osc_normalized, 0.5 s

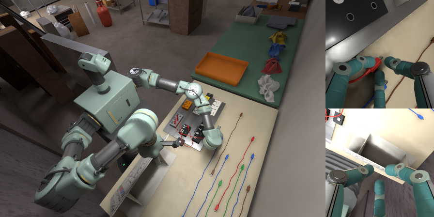R 436 -124 369, 0 0 -100, -1 -100 0, 23, tips 0 -20 147, 17 10 146, -17 9 146. L 596 285 25, -2 65 -76, -2 76 65, 19, tips 0 18 147, 15 -8 147, -15 -9 147. Base. Camera 623 -236 947, -40 44 -80, 82 56 -10

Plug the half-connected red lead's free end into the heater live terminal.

[-0.001, -0.002, 0.000, 0.000, 0.000, 0.000, 0.68, 0.000, 0.000, 0.000, 0.000, 0.000, 0.000, 0.000, 0.000, 0.000, 0.010, -0.001, -0.035, 0.000, 0.000, 0.000, 0.72, 0.000, 0.000, 0.000, 0.003, -0.007, -0.003, -0.007, -0.002, 0.001, 0.000, 0.000, 0.000]
